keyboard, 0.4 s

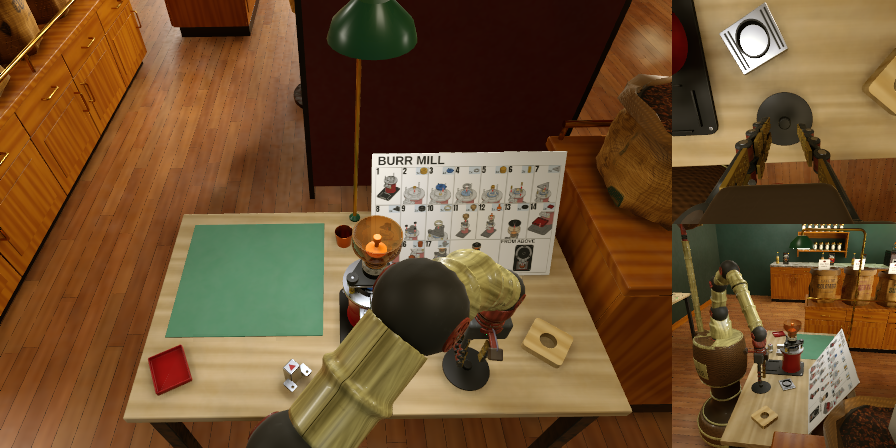R 310 1005 478, 0 100 0, 100 0 0, 43. Base. Camera 1084, -1 75 67, 100 1 0

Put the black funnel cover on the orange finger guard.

> f4 w1
